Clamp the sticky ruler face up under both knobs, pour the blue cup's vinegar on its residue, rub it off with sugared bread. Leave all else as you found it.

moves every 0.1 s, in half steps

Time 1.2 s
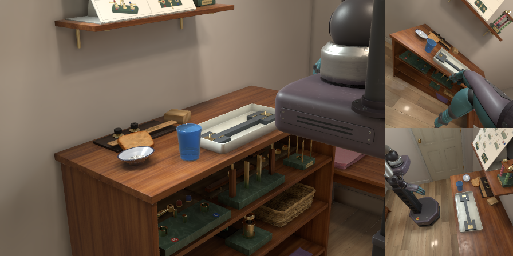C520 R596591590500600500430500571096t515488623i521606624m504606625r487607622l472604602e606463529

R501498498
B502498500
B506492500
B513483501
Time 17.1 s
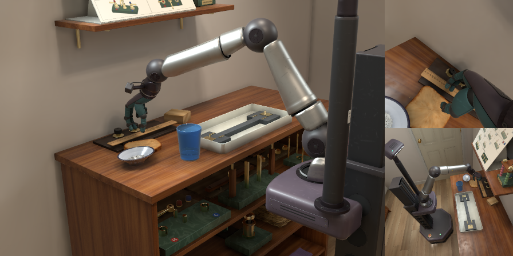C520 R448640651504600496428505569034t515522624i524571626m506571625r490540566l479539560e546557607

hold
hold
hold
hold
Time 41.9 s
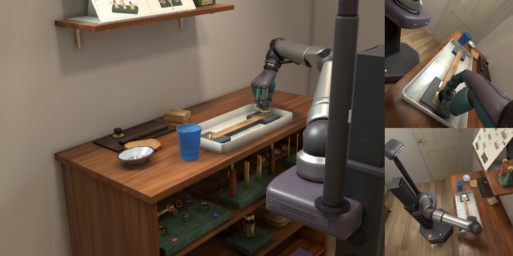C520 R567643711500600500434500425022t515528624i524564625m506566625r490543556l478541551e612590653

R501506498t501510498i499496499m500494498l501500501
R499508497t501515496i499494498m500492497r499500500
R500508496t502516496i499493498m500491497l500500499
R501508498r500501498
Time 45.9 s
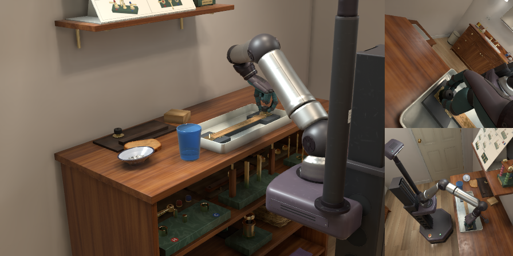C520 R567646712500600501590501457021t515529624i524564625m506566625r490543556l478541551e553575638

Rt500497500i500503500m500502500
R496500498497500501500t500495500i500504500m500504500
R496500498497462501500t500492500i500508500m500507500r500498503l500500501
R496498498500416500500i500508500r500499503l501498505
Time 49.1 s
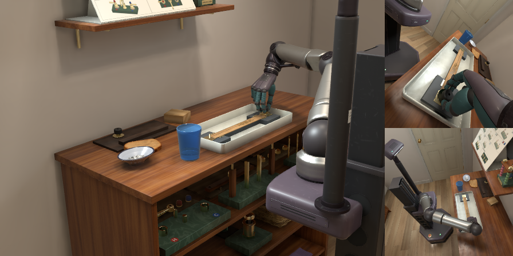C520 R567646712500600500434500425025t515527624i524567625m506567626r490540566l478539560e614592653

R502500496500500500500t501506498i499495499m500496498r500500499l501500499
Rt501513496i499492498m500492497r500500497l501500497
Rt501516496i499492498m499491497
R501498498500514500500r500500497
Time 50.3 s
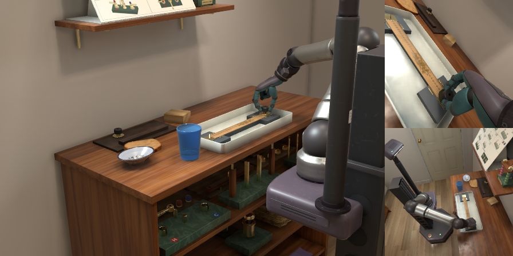C520 R567647711501600500406501534022t514528624i524564625m506566625r491540558l479540553e626566626

R499500497500618500500
R500500496502604501500t503513496r499501499l500501499
R500500496503594499500
R498498495503584499500t503514496r499501499l500501499e370458462
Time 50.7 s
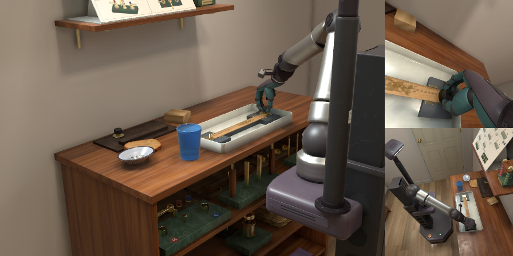C520 R566647711500600499457501590022t515529624i524564625m506566625r490541557l479541552e604551615

R497498496500578500500
R497498496500574500500
R497498496500578500500t503514496i498493498m499490496r500502499
R497498496501584498500
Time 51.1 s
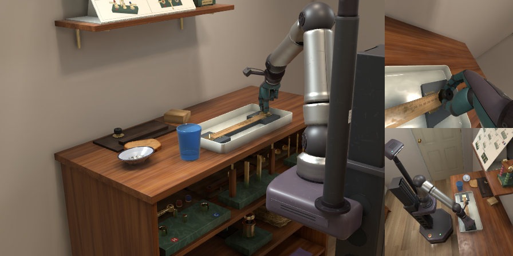C520 R566647711499600499503501600022t515529624i524564625m506566625r490542556l478541551e585548611

R498496499501590498500
R498498499501602498500e411522514
R498498499501618498500
R498496499499630497500
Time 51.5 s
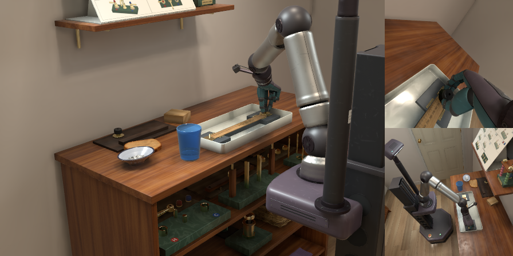C520 R566647711499600500559501580021t516529624i524565625m506566625r490543556l478541551e569551612

R498496499499636497500
R498496499499636497500
R500496500501636498500e445584591
R500496500500636500500
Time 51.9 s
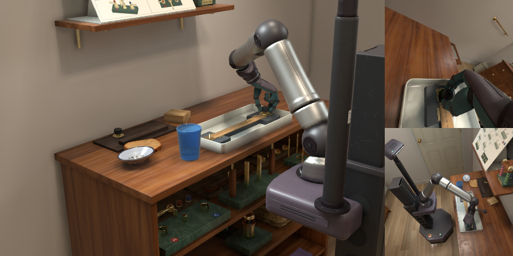C520 R566647712500600500599500511021t516529624i524565625m506566625r490543556l478541551e555563625

R500496500500636500500t501514496m500491497
R498496499498608499500t500507498i500497499m500496498
R498496499497564501500t501500500i500501500m500501500
Rt501497500i500503500m500502500
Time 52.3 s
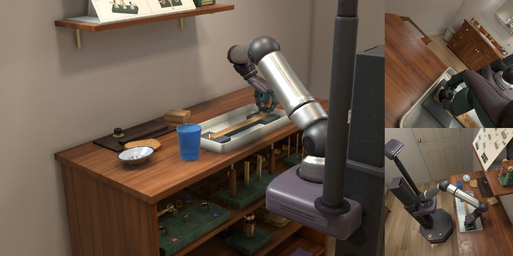C520 R567647712500600500585500447023t515528624i524565625m506567625r490543556l478541551e554576639

Rt501495500i500504500m500504500
R499498497500472500500t500493500i500506500m500505500r500498502l500499501
R499500497500426500500i500507500m500505500r500499504l500499503
R497498496500386500500i500504500r500498507l501497504
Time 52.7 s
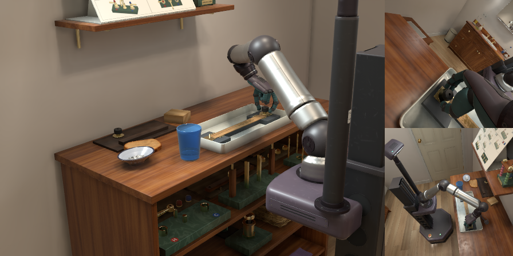C520 R566647712500600500591500459035t516522624i524572625m506572625r490542557l478541552e553573636

R498496495501368498500m501501500r500499506l501499506e521408407
R498496495501364498500r500499503l500500504
R497498496501364498500r500500502l500500503
R497500496500362500500r500500502l500500502
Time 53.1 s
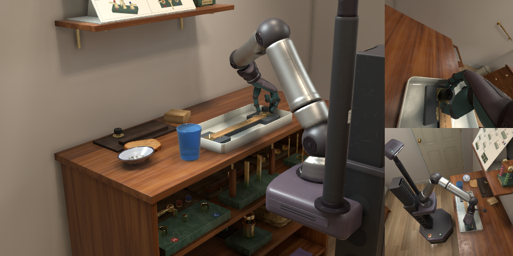C520 R566647712500600500596500528038t515521624i524573625m506574625r490541563l478540557e559558620

R498500495502362501500
R500498496502372501500r500500502l501500502
R500498496502386501500
R502498496502398501500
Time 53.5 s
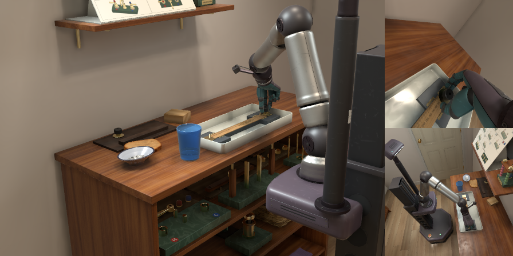C520 R566647711500600499539501592038t515521624i524573625m507574625r490541565l479539560e573549611

R502498496502408501500
R504496497502418501500
R503496499502422501500
R504496500502424501500e624516523
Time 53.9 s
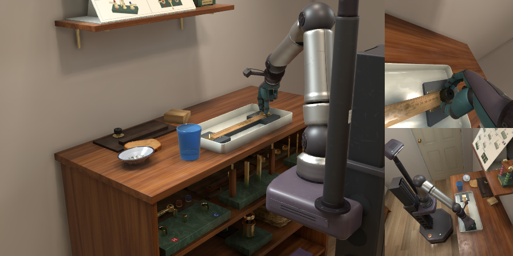C520 R566647711501600499487502599038t515521624i524573625m507574625r490541566l479539560e589548611

R504496500502418501500
R504496500501414503500
R503494499501408503500
R502494501500392504500
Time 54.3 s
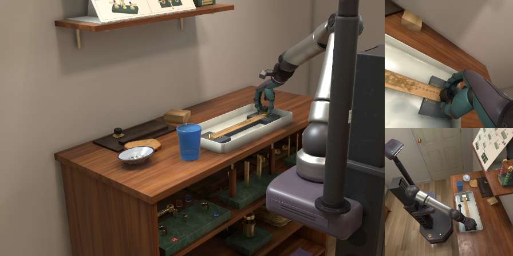C520 R566647711502600499440502580038t515521624i524573625m507573625r490541566l479539560e612555618

R503494499500378504500
R506496501500368504500
R506496501501364503500
R504500500499364502500
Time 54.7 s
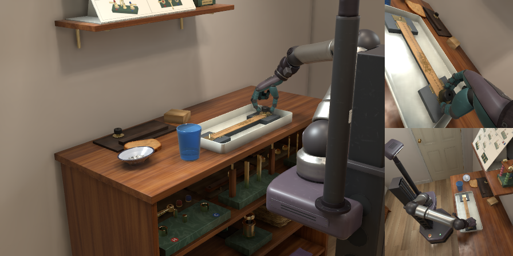C520 R567646711501600501401501515038t515521624i524573625m507573625r490541566l479539560e629574632

R503500499497364501500t500506501i500494501m500495500
R501502498497364501500t500509501i500490501
R500500500498374499500t499504500i500495500m500495500
R499500497498414499500t499505500i500495500m500495500
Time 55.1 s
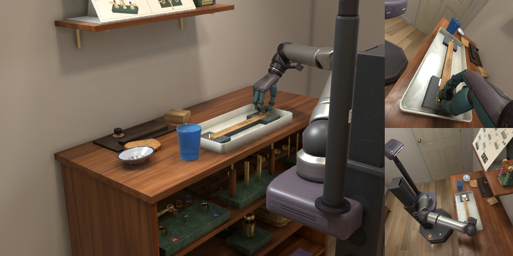C520 R567647712499600501422500438026t516527625i524566626m507569625r490541566l479539560e620590650

Rt500503499i499496499m500498500
Rt501510497i499492498m500497498r500500498l500500498
Rt502516495i499490497m499494497r500500497l500500497
Rt502517495i499490497l501500497
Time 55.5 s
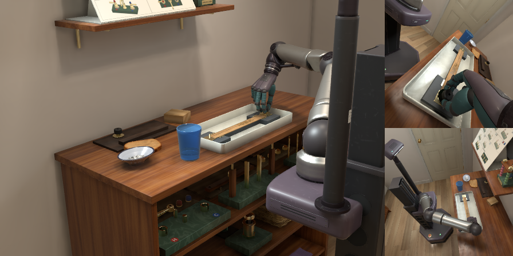C520 R567647711500600500434500425023t515528624i524565626m506567625r490541565l479539559e615593653

R501498498498510499500r500500497l501500497
R500498496500550500500t501511497i498493498m500497499r500500497
R500496496500594500500l500500498e577454441
R500496496500624500500t502512497i498492498r500500497l500500498
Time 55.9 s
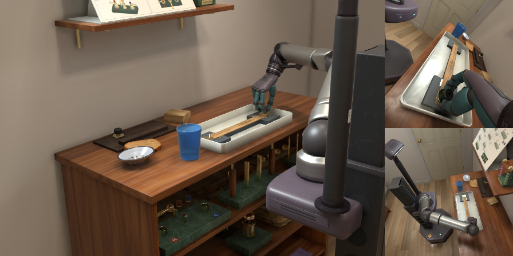C520 R567647711500600500417500444022t514529624i524565626m506566624r490540561l479539555e621589649

R498496495500634500500t503514497i499491498m500496499l500500498
R498496495502636501500t504515496i499490497m500494498r500501497l500501498
R497498496502636501500t504516496l500501498
R497498496502636501500
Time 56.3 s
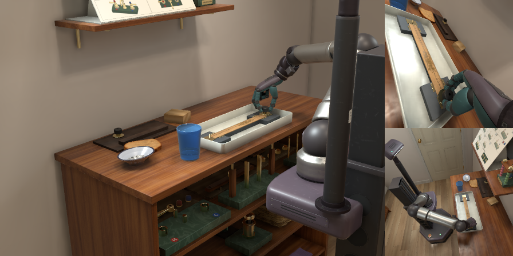C520 R567647711501600499402501522022t513529624i524564626m506566625r490541558l479540553e629572631

R497498496502634501500t504515496m500495498r499501498l500501498
R497498496502620501500
R497498496502606501500t505514497m500496499l500501499
R499498497503594499500i498491498r500501499
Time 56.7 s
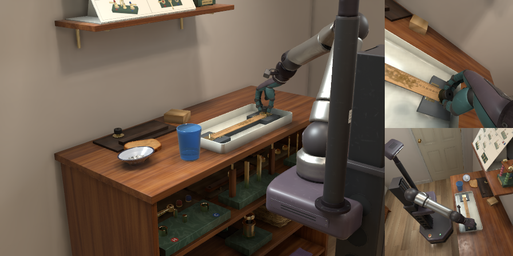C520 R566647711500600499438501578022t513529624i524565625m506566624r490542556l478541551e611554617

R499498497503586499500l500501500e370456460
R497498496503580499500t505513496r500501500
R496498498502576501500t504511496i498491497e392484476
R496498498500578500500t504509498m500497499
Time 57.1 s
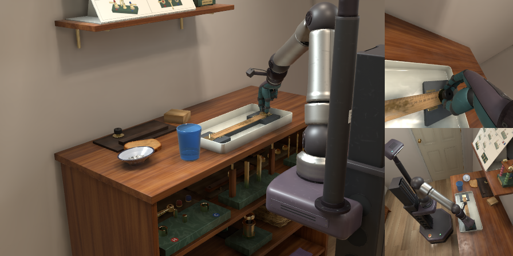C520 R566647711499600499491500600022t514529624i524566626m506567625r490543556l478542551e590548611

R498498499500584500500
R498496499501590498500t504512497i498490497m500495498
R498496499499604497500t504515496i498488497m500494498
R497496501499618497500
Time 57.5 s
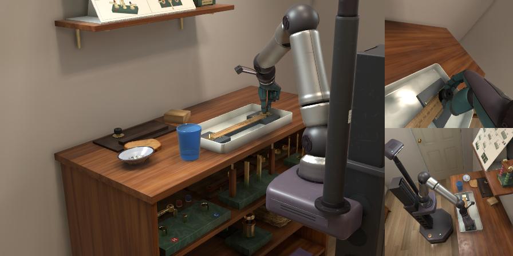C520 R566647711498600499544501590022t515529624i524566626m506566625r490543556l478542551e573549611

R499496502500630496500
R499496502500634496500t504514496i498489497m500495499
R500496500499636497500
R500496500501636498500t503513496i499491497m500497499
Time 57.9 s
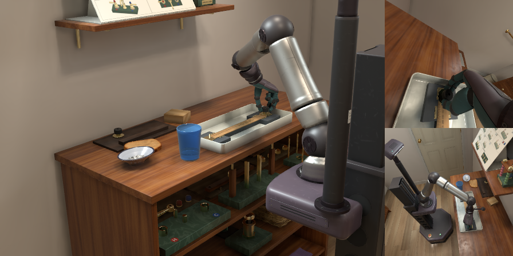C520 R566647712499600500591501541022t515529624i524565626m506566625r490543556l478542551e558559621

R500496500500636500500t503512497m500498499e466592597
R500498500498636499500t503510497i499492498
R500496500498608499500t502505499i499496499m500499500
R499496497498564499500t501500500i499500500
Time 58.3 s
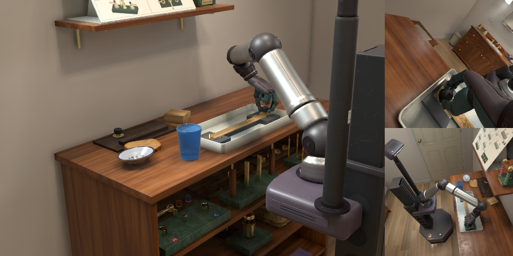C520 R567647712500600500589500454023t514528624i524565626m506566625r490543556l478542551e554574637

R499496497t501498500i499502500m500502500
Rt501496500i500504500m500504500
R498498499500472500500t501492500i500509500m500508500r500499502l500499502
R498500499500426500500i500507499m500506500r500499504l500499503
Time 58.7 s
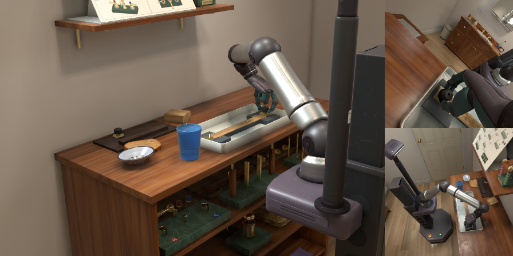C520 R567647712500600500585500447031t515524624i524570626m506570625r490543556l478542551e554576639

R497498496500386500500t500496500i500504499m500503500l501498505
R498496495500368500500r500499506l501499503e521408407
R498496495500364500500m501500500r500500504l501498504
R497498496500362500500i500499500r500500503l501499504
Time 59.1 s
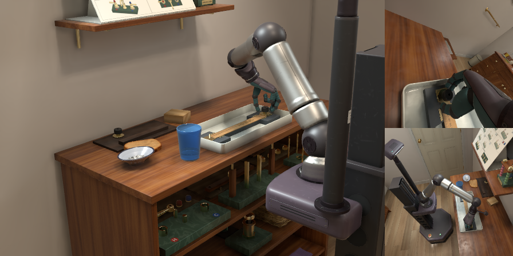C520 R566647712499600500598501517039t515520624i524574625m506574625r490541562l478540556e557561624

R497500496501362498500r500500502l501499503
R498498495503362499500r500500502
R498498495503372499500l500500501
R500498496502384501500r500499501
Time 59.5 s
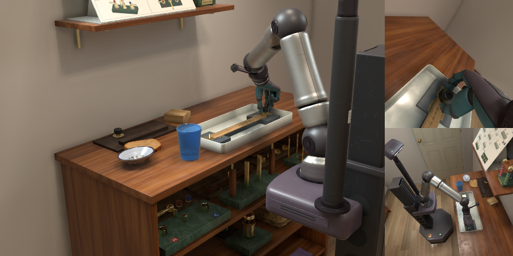C520 R566647711500600499562501579039t515520624i524573625m507574625r490541565l479539559e569550612

R502498496502396501500r500499501
R504498497502408501500
R504496497502416501500
R503496499502422501500e616506517
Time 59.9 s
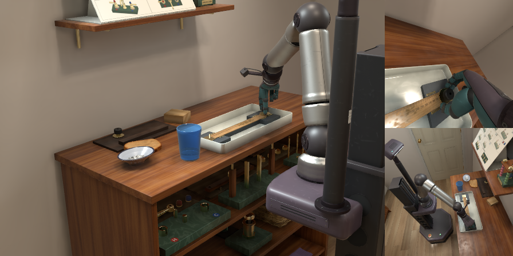C520 R566647711500600499498501600039t515520624i524573625m507574625r490540566l479539560e585548611

R504496500502422501500
R504496500502418501500
R503496499501414503500
R503496499501406503500
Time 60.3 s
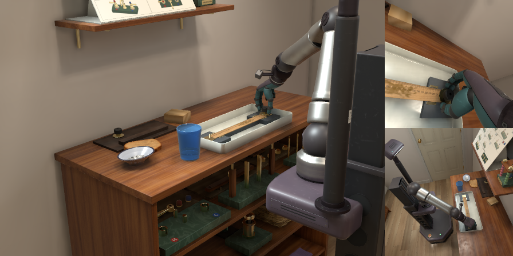C520 R566647711502600499450501587039t515520624i524573625m507574625r490540566l479539560e607552616

R503494499500390504500
R504494502500376504500
R506494501500368504500
R506496501499364502500
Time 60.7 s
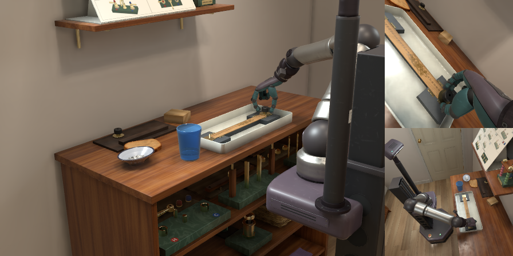C520 R566647711501600500406501533039t515520624i524573625m507574625r490540566l479539560e628569628

R504498500499364502500
R502500501497364501500t500505500i500493500m500495500
R503502499498364499500i500491500
R501502498498378499500t500505500i500496500m500495500
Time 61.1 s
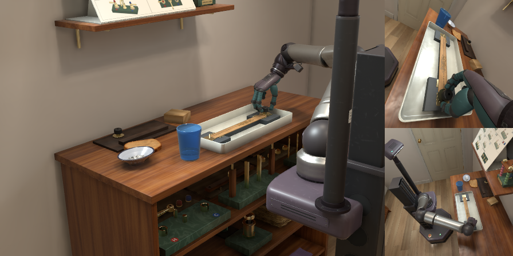C520 R567646712500600501407500462034t515522624i524570625m507571625r490540566l479539560e623587647

R499500497498418499500t500504500i500496500m500495500
Rt500504500i500501500m500495500
Rt500504500
R502498496t500503499i500499499m500499499
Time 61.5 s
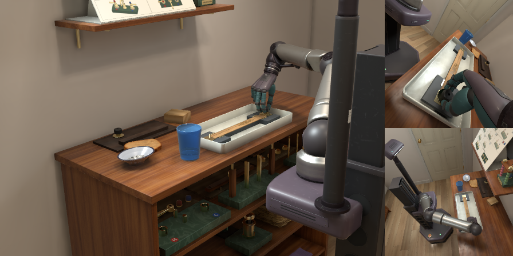C520 R567647712500600500434500425025t515526625i524567625m507566626r490540566l479539560e615593653

Rt501509498i499495499m499496498r500500498l500500498
Rt501515495i499492498m499493496r500500497l501500497
Rt501516495m499492497
R502498496t501513497m500493498r500500497l501501497
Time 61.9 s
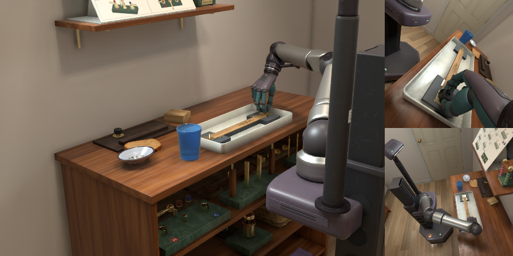C520 R567647712500600500434500425022t515528624i523565625m506566625r490540564l479539558e615593653

Rt501510498i499495499m500494499r500500497
Rl501500498
Rt501512497m500494498r500500497l500500498
Rt500511497i500495499l500500498
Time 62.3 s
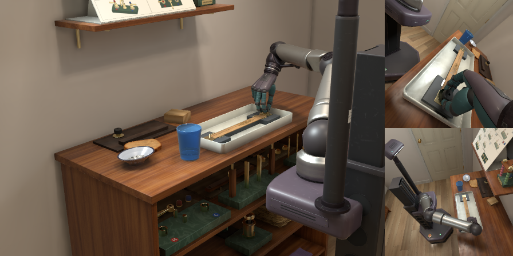C520 R567647711500600500434500425023t515528624i523565625m506565625r490540560l479539555e615593653

Rt501512497r500501497l500500498
Rt501515496i499493498m500493497l500501498
R502498496500532500500t501516495m500492497e532492483
R502498496500578500500r500501499
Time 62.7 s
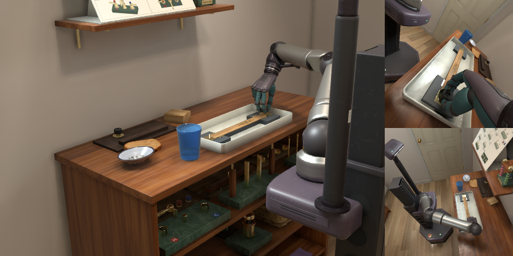C520 R567647711500600500431500428022t515528624i523564625m506565625r490541557l479540552e616592653

R500498496500614500500t501514496m500493497l500501499
R498496495500632500500t502515496m500492497r499501499
R498498495502636501500m500491497r499501499l500501499
R498498495502638501500t503515496
